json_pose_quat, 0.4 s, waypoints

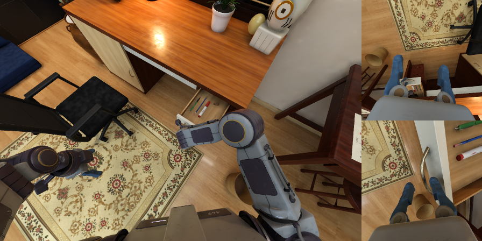R 394 -81 298, 36 -15 -92, 67 -65 37, 32. L 269 296 524, 4 -5 -100, 92 39 2, 72. Base. Camera 215 -7 975, 36 -5 -93, -12 -99 0
{"right": {"position": [0.394, -0.081, 0.298], "rotation": [0.146, 0.898, 0.393, 0.136], "gripper": 0.032}, "left": {"position": [0.269, 0.296, 0.524], "rotation": [0.031, 0.551, 0.834, -0.007], "gripper": 0.072}, "base": [0.000, 0.000, 0.000]}

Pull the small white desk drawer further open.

{"right": {"position": [0.399, -0.086, 0.266], "rotation": [0.142, 0.895, 0.400, 0.139]}, "left": {"rotation": [0.031, 0.551, 0.834, -0.008]}}
